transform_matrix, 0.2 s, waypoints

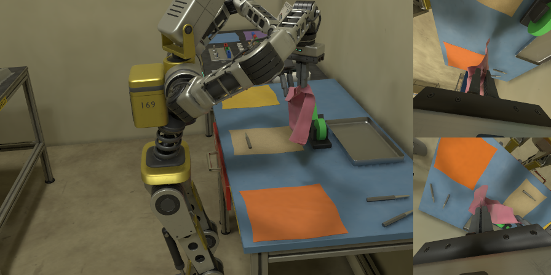R 398 -166 1219, 0 0 -100, -72 69 0, 2. L 397 -7 1128, 7 -53 -84, 99 13 0, 9. Base. Camera 41 -1479 1713, 4 90 -44, 100 -8 -6
right matrix: -0.693 -0.721 -0.001 0.398 -0.721 0.693 0.004 -0.166 -0.002 0.003 -1.000 1.219; gripper: 0.002
left matrix: -0.109 0.992 0.067 0.397 0.836 0.128 -0.533 -0.007 -0.537 -0.002 -0.844 1.128; gripper: 0.009
base: 0.000 0.000 0.000

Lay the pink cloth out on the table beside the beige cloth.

right matrix: -0.585 -0.811 -0.001 0.398 -0.811 0.585 0.003 -0.172 -0.002 0.003 -1.000 1.208; gripper: 0.000
left matrix: -0.092 0.994 0.055 0.398 0.891 0.107 -0.440 -0.004 -0.444 0.008 -0.896 1.133; gripper: 0.008
